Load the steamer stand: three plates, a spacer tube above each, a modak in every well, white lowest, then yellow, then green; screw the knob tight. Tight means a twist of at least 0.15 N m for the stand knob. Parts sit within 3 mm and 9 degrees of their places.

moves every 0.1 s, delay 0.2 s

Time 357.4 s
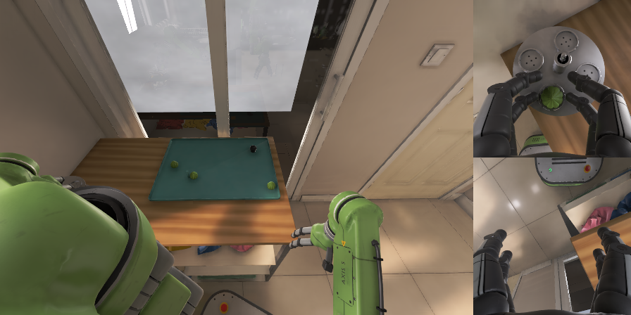C545 R563649294500600500409500542126t518426647i518574647m482574647r482426647e551615223 L349624325453584528552500586035t518529646i518478646m482471646r482530646e432618278 E525546

Li500495500
L501498499
L501492499
L501484500500499499500
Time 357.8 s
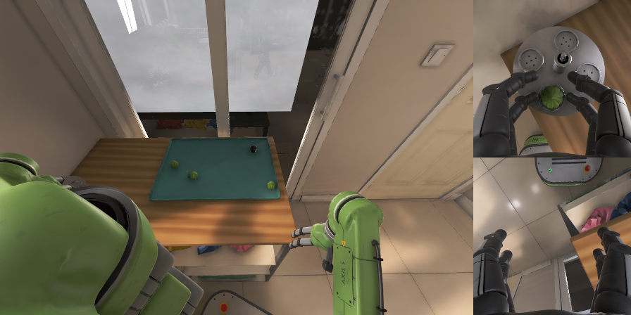C545 R563649294500600500409500542126t518426647i518574647m482574647r482426647e551615223 L349624325453584528552500586042t518529646i518472646m482471646r482530646e432618278 E525546

L504472506499498498500
L508464515499497497500
L511475530498496496500
L514492543498495496500
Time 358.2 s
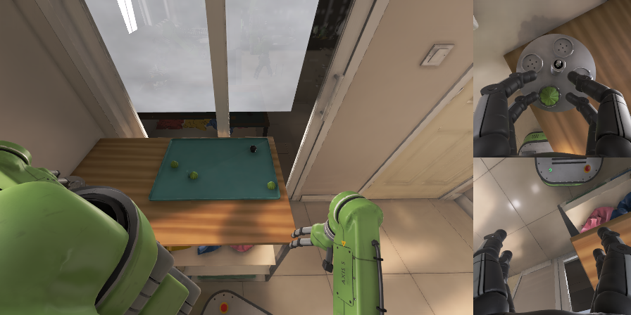C545 R563649294500600500409500542126t518426647i518574647m482574647r482426647e551615224 L350616328454585526550500587043t518529646i518470646m482471646r482530646e430614280 E525546

L520503548498495496500
L526508547498495496500
L530509544498495496500
L533508542499496496500
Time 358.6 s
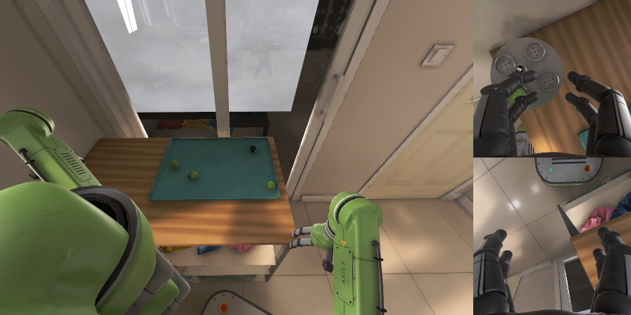C545 R563649294500600500409500542126t518426647i518574647m482574647r482426647e551615223 L357613345458589520543500590043t518529646i518470646m482471646r482530646e428606291 E525546

L536507540499496497500
L538507538499496497500
L541507535500497497500
L543506532500497497500
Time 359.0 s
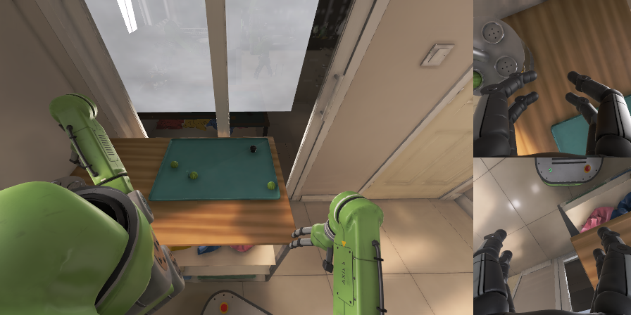C545 R563649294500600500409500542126t518426647i518574647m482574647r482426647e551615223 L372617364462591514537501593043t518529646i518470646m482471646r482530646e432603301 E525546

L546506528500497496500
L548506525500497496500
L550507521499497497500
L551506517499497497500
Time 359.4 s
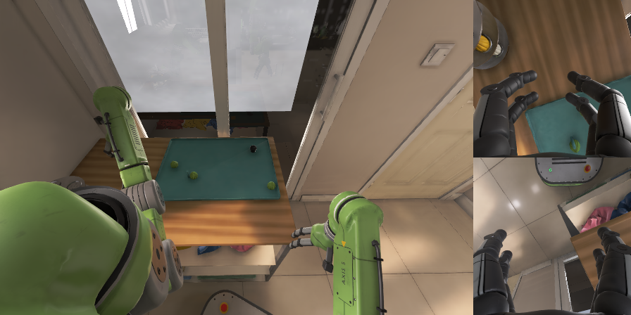C546 R563649294500600500409500542126t518426647i518574647m482574647r482426647e551615223 L391620378466593512532500595043t518529646i518470646m482471646r482530646e438601309 E525546

L553506514500497496500
L554506510500497496500
L554507507499497496500
L554506504499497496500
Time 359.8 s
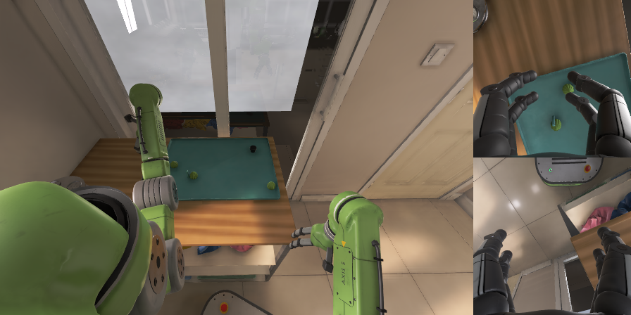C546 R563649294500600500409500542126t518426647i518574647m482574647r482426647e550615223 L413624385470595509527500596043t518529646i518470646m482471646r482530646e447600313 E525546

L554506501499496496500
L554506499499496496500
L554507497499497496500
L554507496500497496500
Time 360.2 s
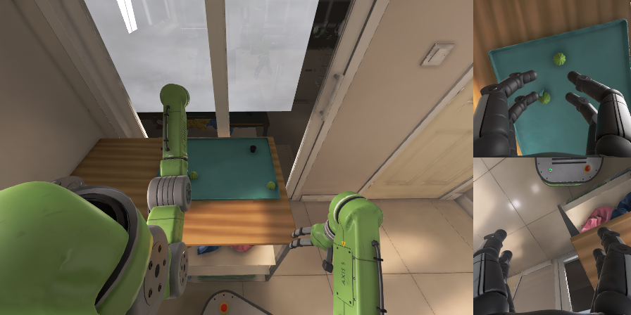C546 R563649294500600500409500542126t518426647i518574647m482574647r482426647e550615223 L437627387474596506522500598043t518529646i518470646m482471646r482530646e456600314 E525546

L554508493500496496500
L553508491499496496500
L553508490499496496500
L553508489499496495500
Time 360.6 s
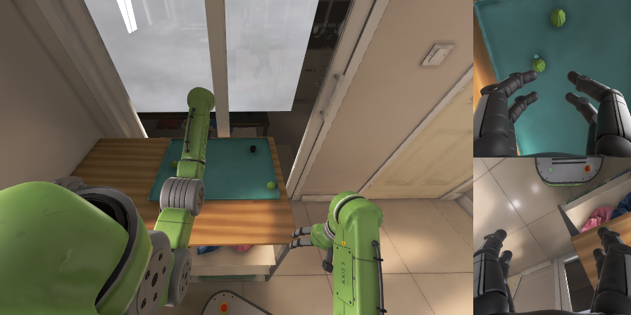C546 R563649294500600500409500542126t518426647i518574647m482574647r482426647e550615223 L460631385478598504517500599043t518529646i518470646m482471646r482530646e465600312 E525546

L552509487499496495500
L552509485500496495500
L551509484500495495500
L550509483499495494500
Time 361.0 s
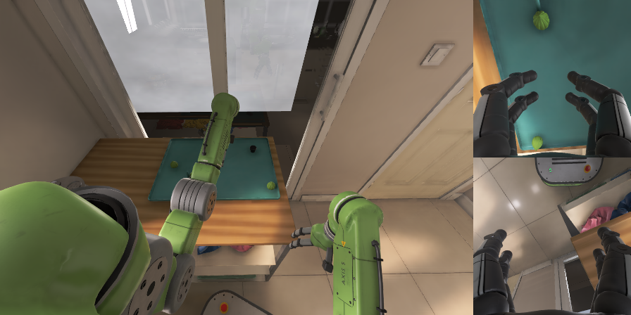C546 R563649294500600500409500542126t518426647i518574647m482574647r482426647e550615223 L483635380484599502511500599043t518529646i518470646m482471646r482530646e473599310 E525546

L550510481499495494500
L549511480500495494500
L549512480500496495500
L548512480500496496500
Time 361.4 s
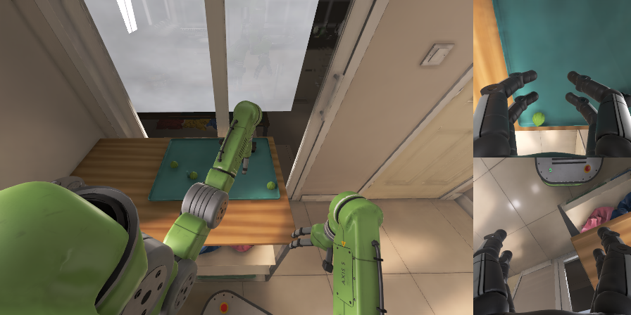C546 R563649294500600500409500542126t518426647i518574647m482574647r482426647e550615223 L505639373491600500503500600043t518529646i518470646m482471646r482530646e480602307 E525546

L547512482
L542511484500499498500
L531508490
L520504495
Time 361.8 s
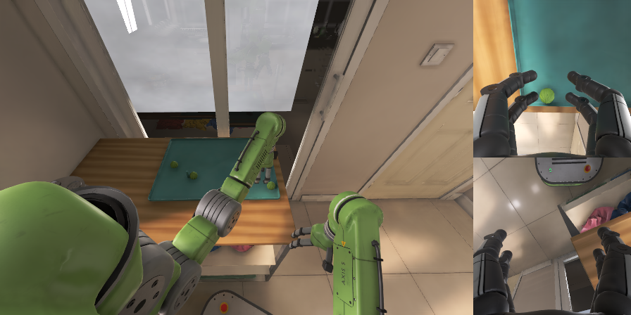C545 R562649294500600500409500542126t518426647i518574647m482574647r482426647e550615223 L526645365495600500498500600043t518529646i518470646m482471646r482530646e488608305 E525546

L509501498
hold
hold
hold
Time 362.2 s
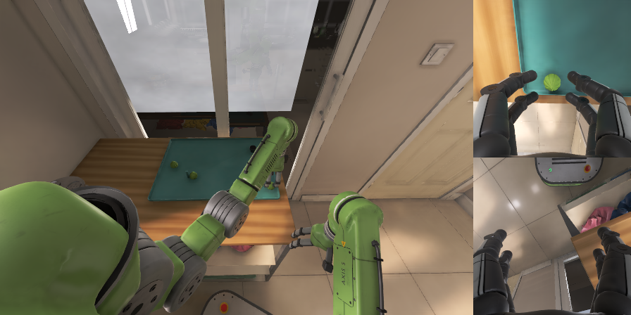C546 R562649294500600500409500542126t518426647i518574647m482574647r482426647e550615223 L534647363496600500498500600043t518529646i518470646m482471646r482530646e492610305 E525546

hold
hold
L498499500
hold
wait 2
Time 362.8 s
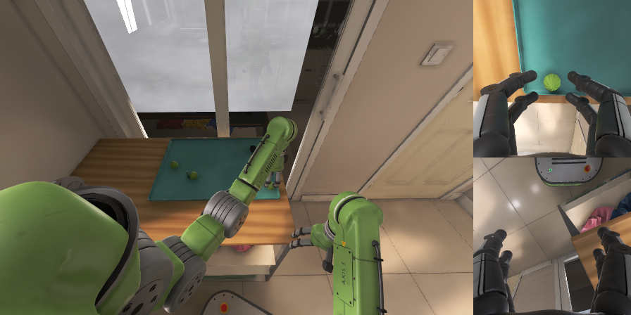C546 R562649294500600500409500542126t518426647i518574647m482574647r482426647e550615223 L533647364496600500498500600043t518529646i518470646m482471646r482530646e492610305 E525546

L500505499
L499512499e499507500
L499518499e498508497
L499520499e498508496
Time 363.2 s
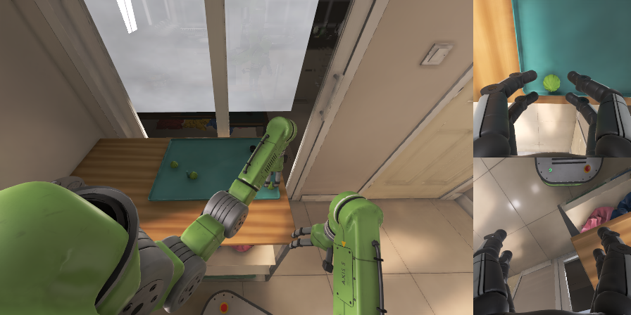C545 R562649294500600500409500542126t518426647i518574647m482574647r482426647e550615223 L533648364496600500498500600043t518529646i518470646m482471646r482530646e492611305 E525546

L500518499
L499514499
L499508499
hold
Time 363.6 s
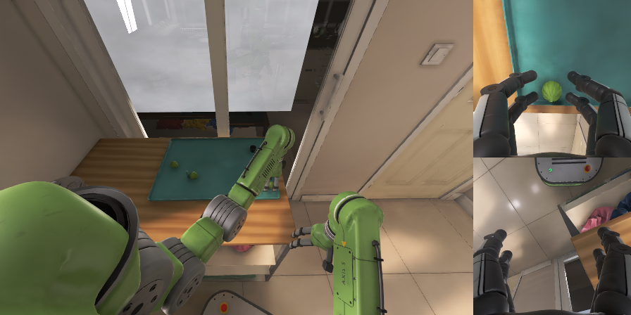C546 R562649294500600500409500542126t518426647i518574647m482574647r482426647e550615223 L533656363496600499498500600043t518529646i518470646m482471646r482530646e491614304 E525546

hold
hold
Lt500495500i500505500m500505500r500495500
L500500500t500490500i500510500m500510500r500490500
Lt500498500i500503500m500503500r500496500
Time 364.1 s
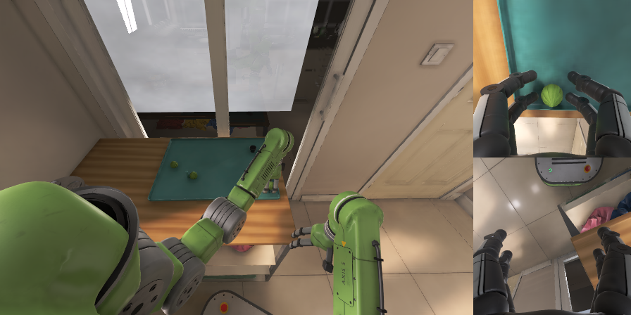C545 R562649294500600500409500542126t518426647i518574647m482574647r482426647e550615223 L533658363496600500498500600043t518529646i518470646m482471646r482530646e491616304 E525546

Lt500494498i500509498m500509498r500491498
L499499499t500492497i500513496m500514496r500486496
Lt500490497i500514496m500516495r500484495
hold
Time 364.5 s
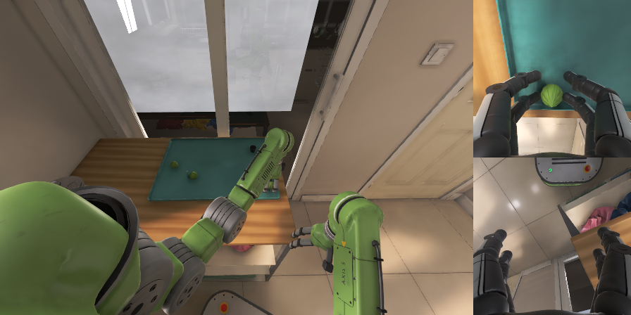C545 R562649294500600500409500542126t518426647i518574647m482574647r482426647e550615223 L533658364496600500498500600029t518523646i518477646m482476646r482524646e491616304 E525546

Lt500498499i500503499
hold
hold
L499492499
L498483500
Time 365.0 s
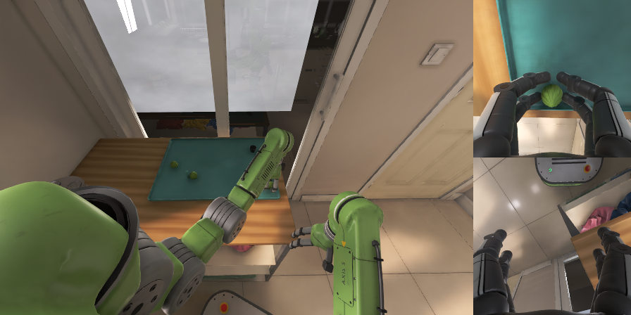C546 R562649294500600500409500542126t518426647i518574647m482574647r482426647e550615223 L533658364496600500498500600007t518513643i518491642m482477646r482523646e491616304 E525546

L493471501
L484463503
R499500499 L471464509
L460472515
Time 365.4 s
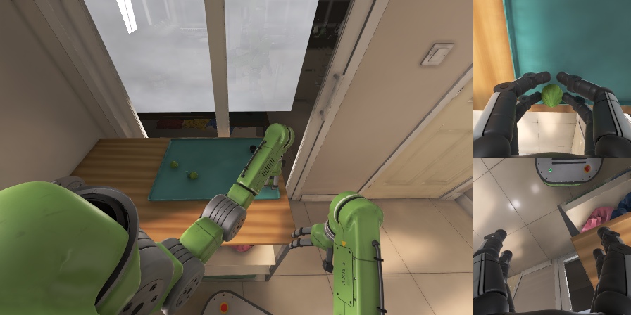C546 R562649294500600500409500542126t518426647i518574647m482574647r482426647e550615223 L532651364496600500498500600007t518513643i518490642m482477646r482523646e491612304 E525546

L453481518
L450488519
L449490519
L449491518
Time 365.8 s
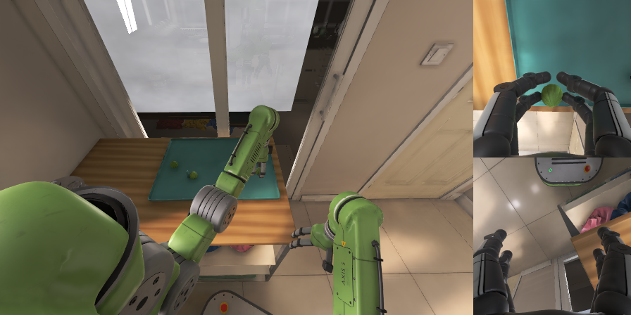C545 R562649294500600500409500542126t518426647i518574647m482574647r482426647e550615223 L517639370497600500498500600007t518513643i518490642m482477646r482523646e484603306 E525546

L448491516
L448491514
L447492512500501501500
L446492510
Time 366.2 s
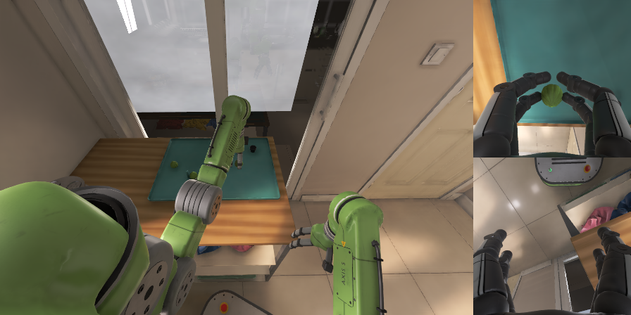C546 R562649294500600500409500542126t518426647i518574647m482574647r482426647e550615223 L495636378497600500498500600007t518513643i518490642m482477646r482523646e475599308 E525546

L446492507
L446492504
L446492502
L446491500
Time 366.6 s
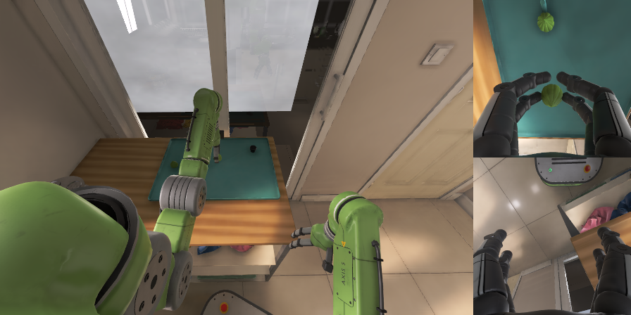C546 R563649294500600500409500542126t518426647i518574647m482574647r482426647e550615223 L472633382497600499499501600007t518513643i518490642m482477646r482523646e465595310 E525546

L446492497
L446492494
L447492491
L448491489
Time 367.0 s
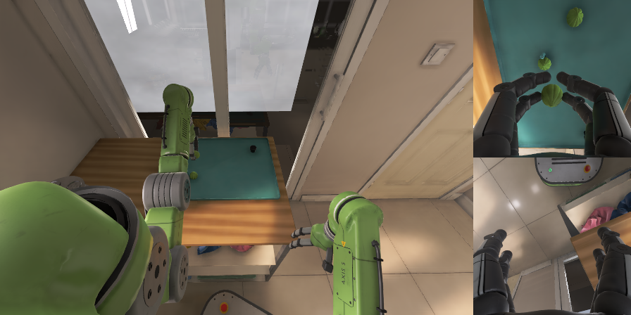C546 R563649294500600500409500542126t518426647i518574647m482574647r482426647e550615223 L448629383497600499499500600007t518513643i518490642m482477646r482523646e456592310 E525546

L448492486
L448491484
L449492481500501500500
L450491480e479495494
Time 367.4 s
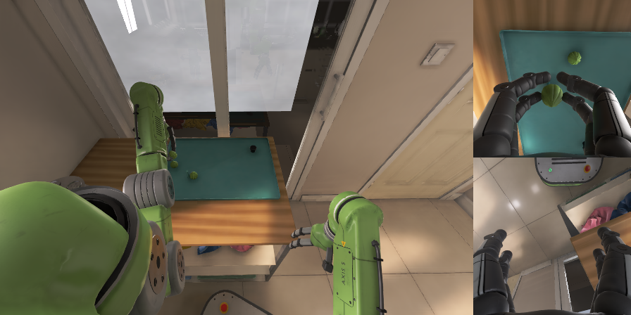C546 R563649294500600500409500542126t518426647i518574647m482574647r482426647e550615223 L425626379497600500499500600007t518513643i518490642m482477646r482523646e447589309 E525546

L451490478e480497494
L452490476
L452490476500500501500
L451490477
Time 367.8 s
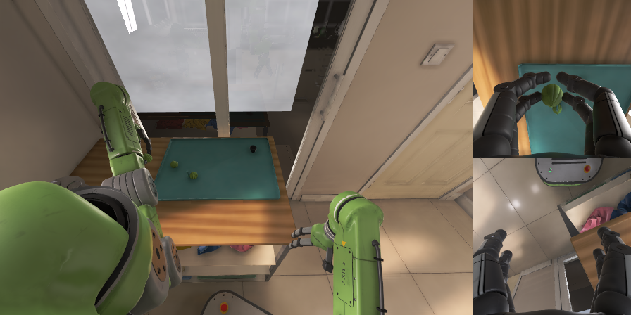C546 R563649294500600500409500542126t518426647i518574647m482574647r482426647e551615223 L403623371497600500500500600007t518513643i518490642m482477646r482523646e438586306 E525546

L450490480e474494500
L449490484e471493503
L448490488e469490505
L447489491e467487507
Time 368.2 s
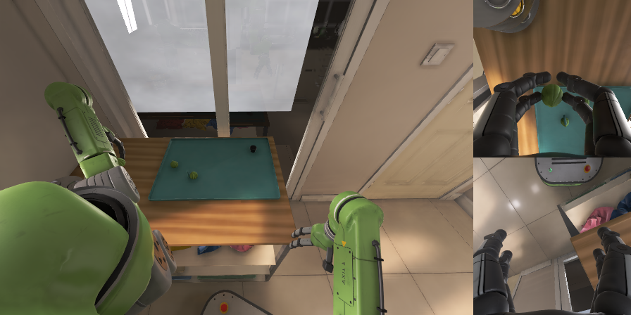C545 R563649294500600500409500542126t518426647i518574647m482574647r482426647e551614223 L381619362497600500500500600007t518513643i518490642m482477646r482523646e427582304 E525546

L447489493501501501500
L447489494
L448490491
L450490486
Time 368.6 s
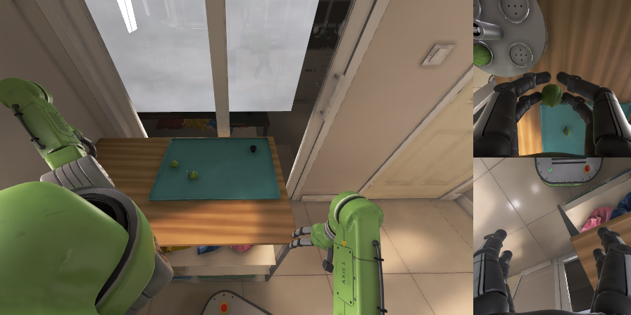C546 R563649294500600500409500542126t518426647i518574647m482574647r482426647e551615223 L359615358498600499501501600007t518513643i518490642m482477646r482523646e413576307 E525546

L457491474
L465491463e480496483
L477494453e489507477
L486498448e496510473
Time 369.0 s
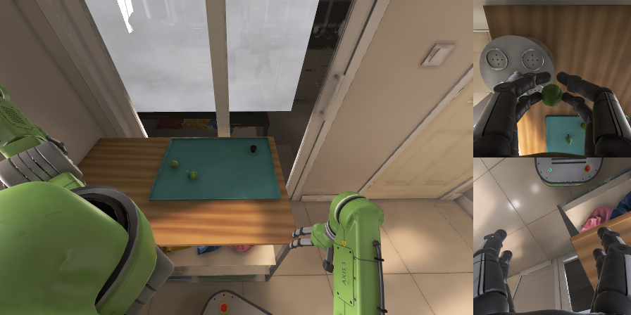C546 R563649294500600500409500542126t518426647i518574647m482574647r482426647e551615223 L337612351498600499501501600007t518513643i518490642m482477646r482523646e399568307 E525546

L492507451e501515474
L495514458
L498518473
L499516488
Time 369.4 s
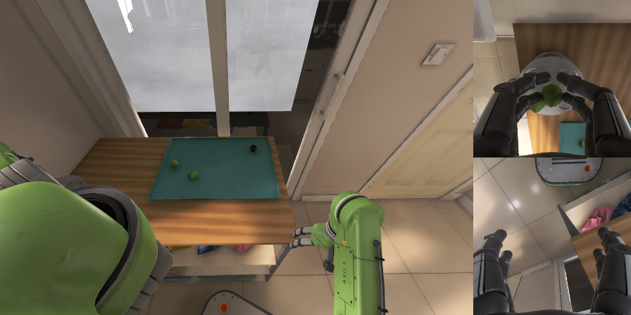C545 R563649294500600500409500542126t518426647i518574647m482574647r482426647e551614223 L329611331496600501501499600007t518513643i518490642m482477646r482523646e397571296 E525546

L500509497
hold
hold
L502499499
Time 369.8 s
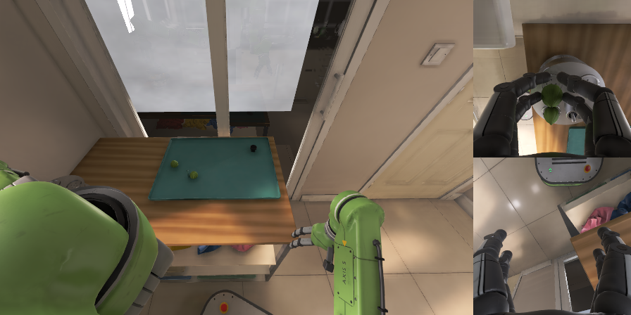C545 R563648294500600500409500542126t518426647i518574647m482574647r482426647e551614223 L328617324497600500501500600007t518513643i518490642m482477646r482523646e397577292 E525546

hold
hold
L501504499500501500500
L502509498499501501500
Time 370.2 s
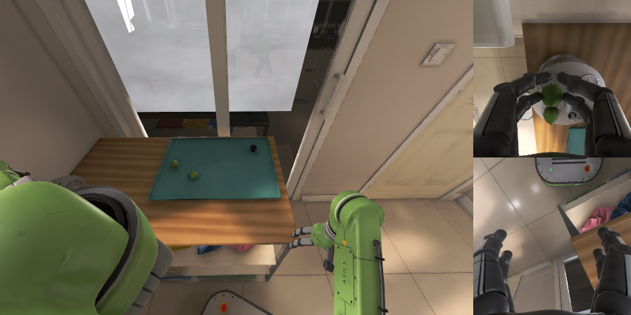C545 R563648294500600500409500542126t518426647i518574647m482574647r482426647e551614223 L328617324497600500501500600007t518513643i518490642m482477646r482523646e397577292 E525546

L502512498
L502513498
L501513499
L501511499
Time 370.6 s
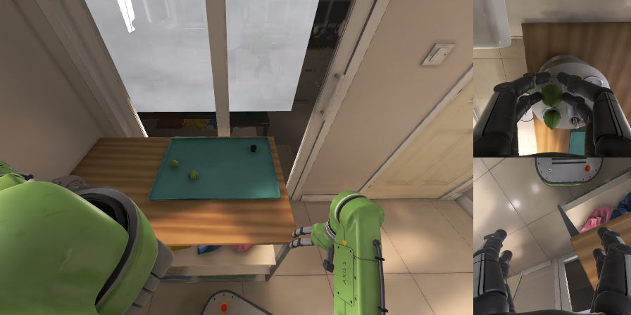C545 R563648294500600500409500542126t518426647i518574647m482574647r482426647e551614223 L329621324496600499502501600007t518513643i518490642m482477646r482523646e398580292 E525546

L501505499
hold
hold
hold
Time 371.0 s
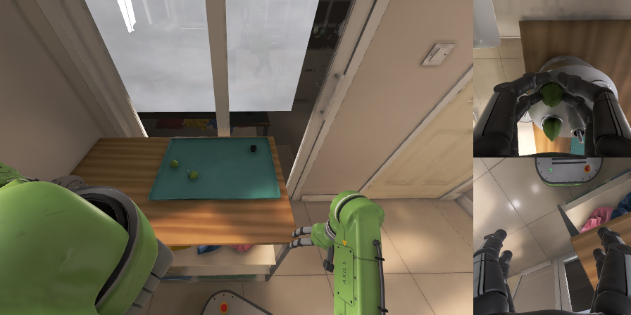C545 R563648294500600500409500542126t518426647i518574647m482574647r482426647e551614223 L329626324496600499502501600007t518513643i518490642m482477646r482523646e399584292 E525546

hold
L502499498
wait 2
L501498499
hold
